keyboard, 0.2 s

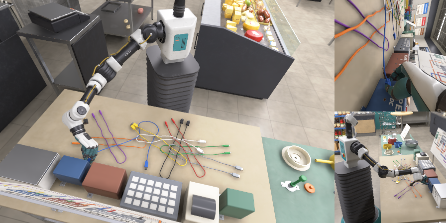R -336 859 406, -14 71 -69, 98 0 -19, 1, tips 16 38 123, 15 63 126, 7 45 63, -10 43 56, -22 42 50. Base. Camera 910, 5 75 66, 100 -7 0

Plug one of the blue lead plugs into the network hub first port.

> x1 thumb 0 -3 2 index -1 4 3
